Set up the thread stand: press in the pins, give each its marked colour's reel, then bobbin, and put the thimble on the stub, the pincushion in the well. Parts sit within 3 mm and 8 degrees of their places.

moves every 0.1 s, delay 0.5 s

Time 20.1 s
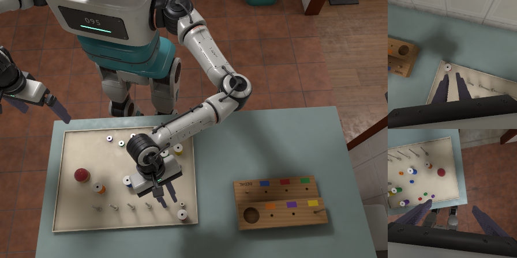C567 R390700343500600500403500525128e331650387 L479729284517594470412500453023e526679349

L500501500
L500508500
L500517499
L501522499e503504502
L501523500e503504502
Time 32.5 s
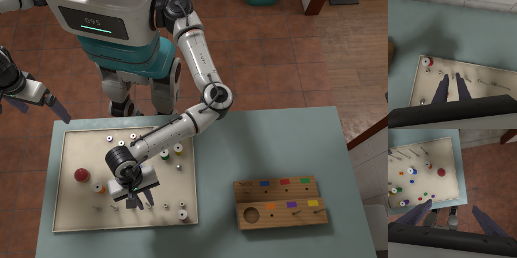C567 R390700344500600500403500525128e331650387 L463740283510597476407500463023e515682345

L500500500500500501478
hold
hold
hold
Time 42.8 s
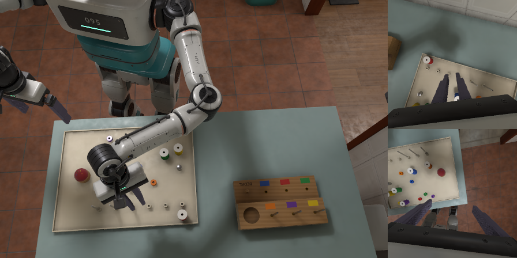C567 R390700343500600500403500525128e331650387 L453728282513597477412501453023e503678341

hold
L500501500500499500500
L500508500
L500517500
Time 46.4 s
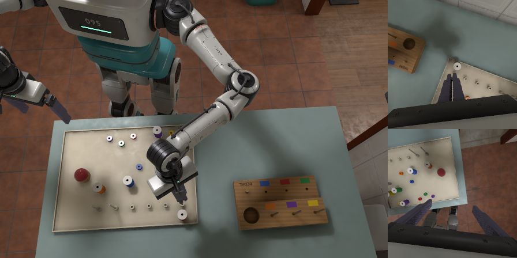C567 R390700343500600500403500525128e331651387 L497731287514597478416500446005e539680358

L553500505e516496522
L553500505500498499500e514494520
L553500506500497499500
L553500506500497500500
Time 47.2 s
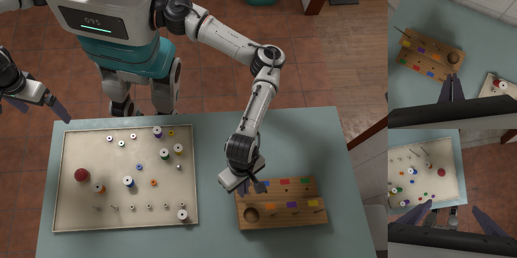C567 R390700344500600500403500525128e331650387 L544731292516597480420500440005e555678378

L553502505499497499500
L551504505499498499500
L545506505500498499500
L530508503
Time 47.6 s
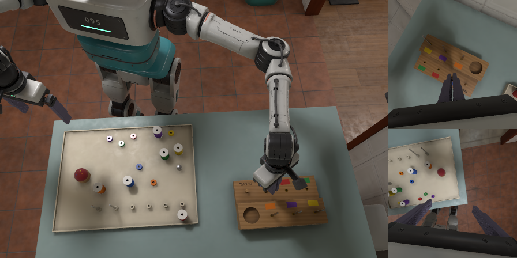C567 R390700344500600500403500525128e331650387 L568731294516597480422500437005e558677382

L516509500
L506506500
L501502500
hold
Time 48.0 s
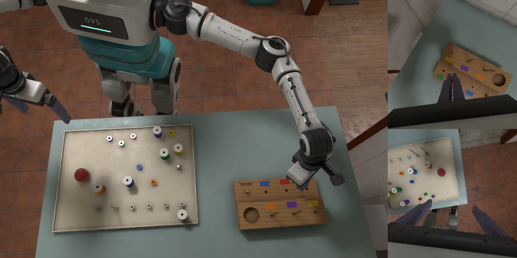C567 R390700344500600500403500525128e331650387 L590732297517597481425500434005e557677380

hold
L500503500500499500500
L499506500500499501500
L499507499
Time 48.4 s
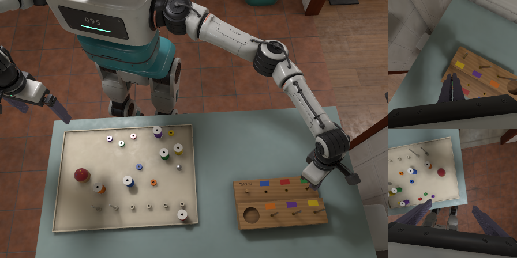C567 R390700343500600500403500525128e331650387 L597736297518597481425500434005e556678379

L500507499
L500506500
L500505500
L500503500
hold
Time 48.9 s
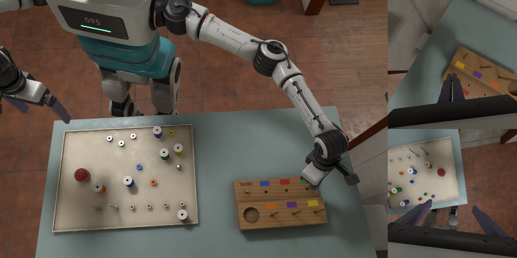C567 R390700344500600500403500525128e331650387 L597738297517597481426500433005e556678379

hold
L500505500
L500508500
L500510500
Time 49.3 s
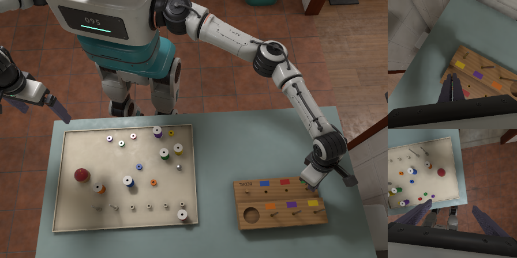C567 R390700344500600500403500525128e331650387 L597740297517597481426500433005e556679379

L500511499
L500513499
L500514499
L500515499
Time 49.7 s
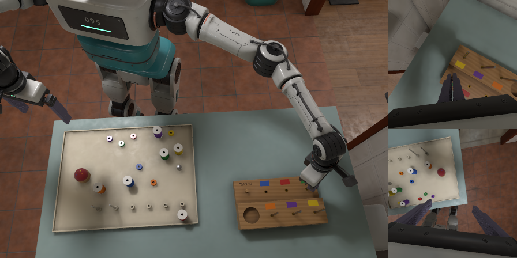C567 R390700344500600500403500525128e331650387 L597741297517597481426500433005e556679379

hold
L500510499
L500505499
L500501499
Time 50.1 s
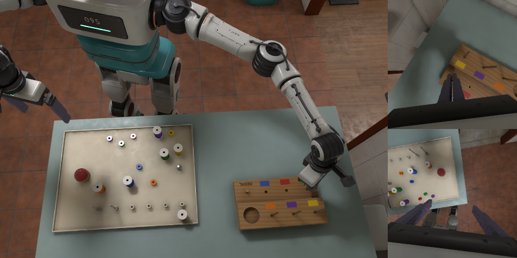C567 R389700344500600500403500525128e331650387 L597742297518596480426500433005e556680379

L500498500
L499497500
hold
hold
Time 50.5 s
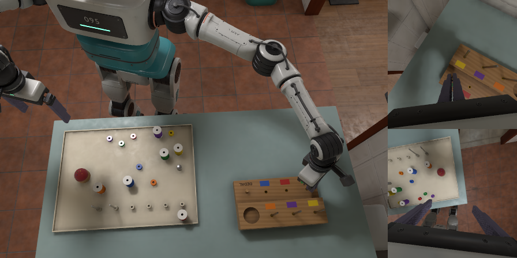C567 R389700344500600500403500525128e331650387 L597742297518596480426500433005e556680379

L500499500
hold
hold
hold
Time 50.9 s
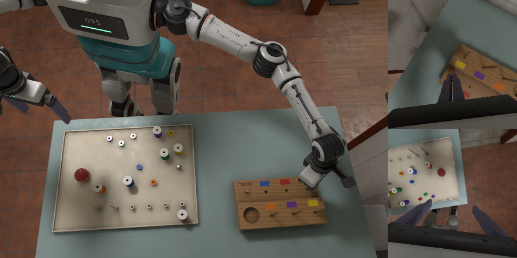C567 R390700343500600500403500525128e331650387 L597742297517597481426500433005e556680379

L500500500
hold
hold
hold
L500500500500500500515
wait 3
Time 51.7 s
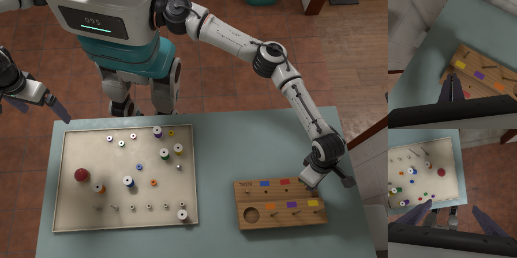C567 R390700344500600500403500525128e331650387 L597742297517597481426500433005e556680379

hold
hold
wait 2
L500488500
L499476500500500500503
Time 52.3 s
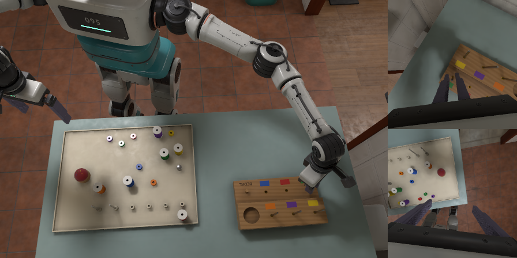C567 R390700344500600500403500525128e331650387 L597742297517597481426500433020e556680379

L498471500
L495473500
L482480498
L468487497500501500500
L456492496
L450496495
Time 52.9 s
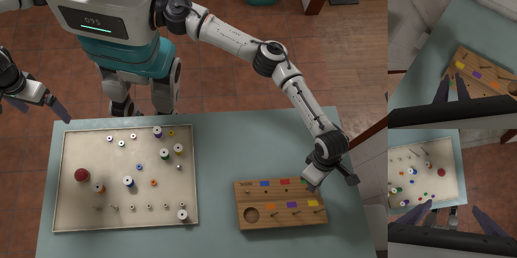C567 R390700344500600500403500525128e331650387 L596733297517597481426500433021e556678378

L446498495500501500500
L446499495
L447500495500501501500
L446501495
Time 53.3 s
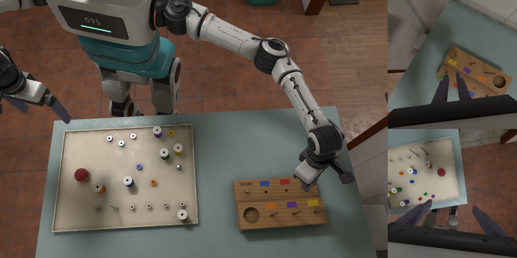C567 R390700344500600500403500525128e331650387 L584727296517597480425500434023e557677381

L446501495501501501500
L447501495501502501500e490500483
L447500494e488499482
L447500495500501500500
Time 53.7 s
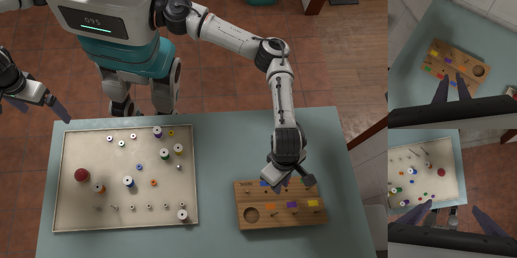C567 R390700344500600500403500525128e331650387 L560726293518596480424500434023e556678380

L447500495500501500500
L447500495
L447500495500501501500
L447501495
